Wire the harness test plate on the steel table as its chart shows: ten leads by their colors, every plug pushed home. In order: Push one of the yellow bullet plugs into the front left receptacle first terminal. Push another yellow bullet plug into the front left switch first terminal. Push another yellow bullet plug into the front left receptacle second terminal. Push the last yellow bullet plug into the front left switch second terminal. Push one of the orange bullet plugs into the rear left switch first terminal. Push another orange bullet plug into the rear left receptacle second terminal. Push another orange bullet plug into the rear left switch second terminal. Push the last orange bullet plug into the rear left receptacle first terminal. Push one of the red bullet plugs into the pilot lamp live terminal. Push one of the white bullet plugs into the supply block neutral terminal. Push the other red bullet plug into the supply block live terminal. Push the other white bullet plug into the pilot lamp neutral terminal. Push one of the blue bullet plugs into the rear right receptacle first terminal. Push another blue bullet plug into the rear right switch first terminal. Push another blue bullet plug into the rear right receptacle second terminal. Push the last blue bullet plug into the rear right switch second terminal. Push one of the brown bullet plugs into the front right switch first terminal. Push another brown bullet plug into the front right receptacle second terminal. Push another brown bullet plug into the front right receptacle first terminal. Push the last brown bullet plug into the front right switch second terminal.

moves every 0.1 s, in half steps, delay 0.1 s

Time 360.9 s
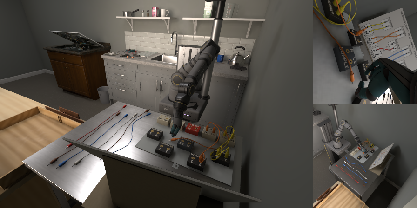C529 R521620391470595504485500401011t515522590i514556591m506536562e575541474

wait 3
R500508497502508499500
R502518496502516499500
R504534492500528497500
R504546492499532498500
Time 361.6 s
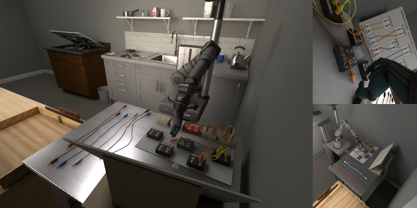C529 R522621390470595507480500402011t515522590i514556591m506536562e579545472

R503548493499526498500
R500544497500516500500t500503500i500497500
R500530500t500505500i501495500
R498520501
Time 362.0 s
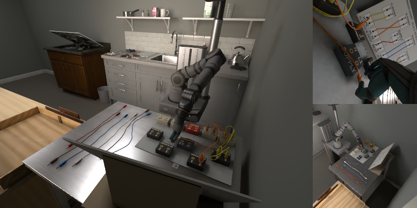C529 R523629389472595510467500406010t515523590i515555591m506536562e584553468

Ri501495500
R497504500t500502500i500495500
Ri500495500
Rt500499499i500499499
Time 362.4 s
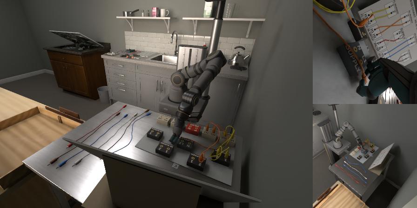C529 R523631389472595510466500406003t515527591i515549592m506536562e584553468

Rt501503498i501497498m500500498
Rt501507496i501494496m500500497
Ri502493496
Rt501508497i502491496m500500497
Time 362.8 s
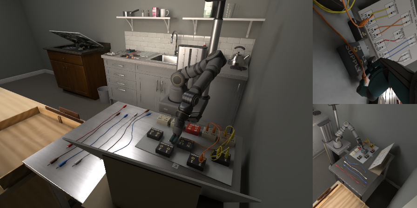C529 R523631389472595510466500406002t515528589i515548591m506536560e584553468

Rm500500497
Rt500505499i500494497
Rt500502500i499497498m500500497
hold
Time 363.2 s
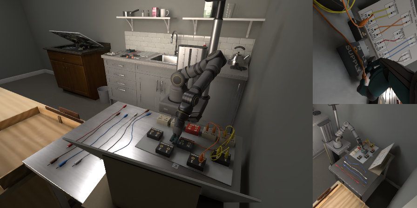C529 R523631389472595510466500406001t515528589i517547592m506536557e584553468

Rt500501500i500498499m500500499
Rt500501500i501499500m500500502
Rt500500499i501500500m500500502
Rt500499499i501501499
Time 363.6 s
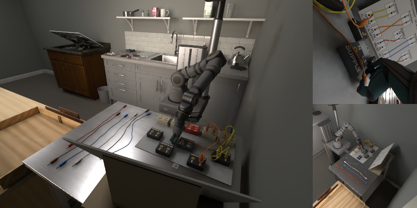C529 R523631389472595510466500406003t514527590i517548592m506536557e584553468

Rt500498500i500502500
Rt500497501i500503500
Rt500497500i500503500
Rt500499500i499504500m500500502
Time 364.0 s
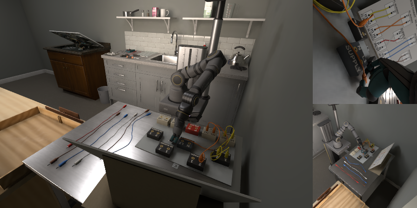C529 R523631389472595510466500406006t514525590i517551592m506536557e584553468

Rt500501500m500500503
Rt500501501i498502500m500500504
hold
R498498501
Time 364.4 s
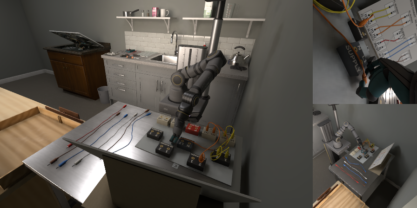C529 R523631389472595510466500406008t514525590i515554592m506536561e584553468

Rt500505500i500495500m500500501
hold
R497498500i500495500
Rt501500500i500497500
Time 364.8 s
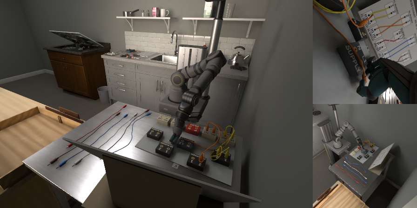C529 R523630389472595510466500406003t514528590i515551592m506536562e584553468

Rt501500499i501497498
Rt501504497i501494496m500500498
Rt501508496i502492495m500500497
hold
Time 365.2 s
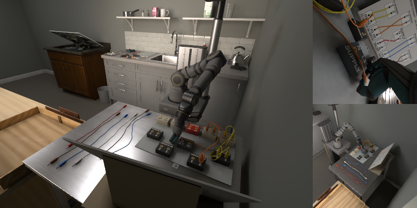C529 R523630389472595510466500406002t515528590i515549591m506536561e584553468

Rt501508496i502492496m500500497
Rt500508497m500500497
Rt500505499i500494498
Rt500502500i499497499m500500497
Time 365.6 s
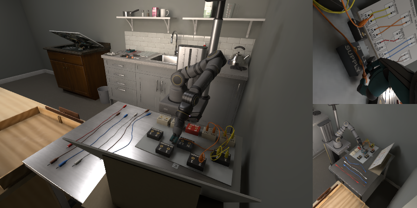C529 R523630389472595510466500406000t515529589i517548591m506536557e584553468

hold
Ri500496498
Rm500501499
hold
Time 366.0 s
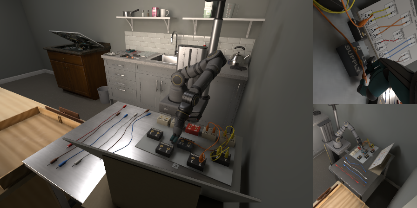C529 R523630389472595510466500406002t515528590i515548592m506537555e584553468

hold
Rt500502499i500498499
Rt500501500i500499500m500499500
Rt500499500i500501500
Rt500498500i500502500
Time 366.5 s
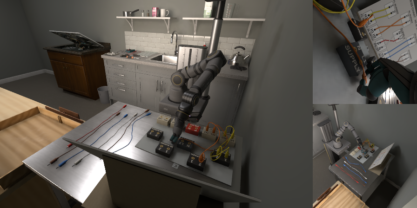C529 R523630389472595510466500406003t514527591i515549592m506536554e584553468

Rt500497500i500502500
Rt500497500i500503500
Ri499504500m500500502
Rt500499500m500500505
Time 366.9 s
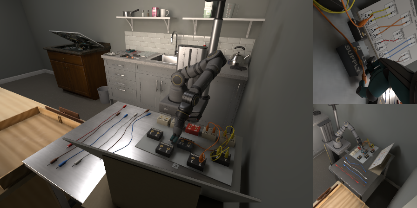C529 R523630389472595510466500406007t514524590i515552592m506536554e584553468

Rm500500505
R497498502m500500505
Rt500505500i501494500m499500504
hold
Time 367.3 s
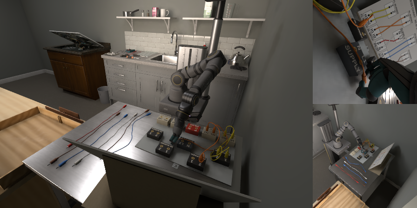C529 R522630389472595510466500406005t514526590i515552592m505536561e584553468

R497498500
R497498500t501500500i500496499
Rt500500499i500496498
Rt501504497i501493496m500500498
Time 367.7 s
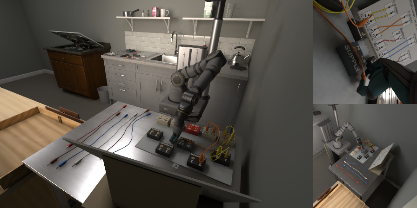C529 R522630389472595510466500406003t515527590i515548592m505536562e584553468

Rt501508496i502492495m501500497
Rt501508496
Rt501509496i502491495m500500497
hold
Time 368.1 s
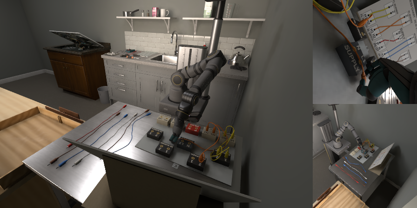C529 R522630389472595510466500406002t515528590i517548592m505536558e584553468

Rm500500497
hold
hold
Rm500500498
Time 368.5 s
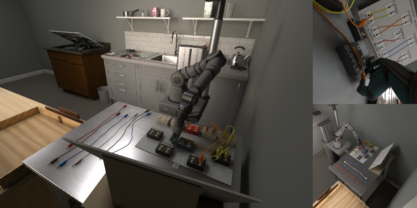C529 R522630389472595510466500406001t515528590i517548592m506536555e584553468

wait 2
R498484501i500491495m500501499
R498462501
R497420500e506484525
R499382498499500498500m500501499e505478534
